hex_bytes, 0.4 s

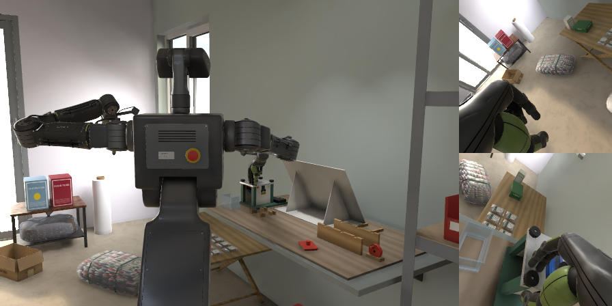R 123 425 1955, -1 100 1, -29 -1 96, 34, tips 15 21 124, 24 70 125, 7 71 125, -10 41 66, -21 39 59. L -486 219 1618, 0 100 0, 32 1 -95, 9, tips 15 -29 124, 15 -64 125, 7 -44 74, -10 -40 66, -22 -39 60. Base. Camera 571, 0 14 99, 100 0 0

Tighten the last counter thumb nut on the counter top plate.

803807800800800800A9D7EC8347FF8008008008008008008008008008008008007FF7F7804800800800E75800800800800800800800800800800800800800800800800800800
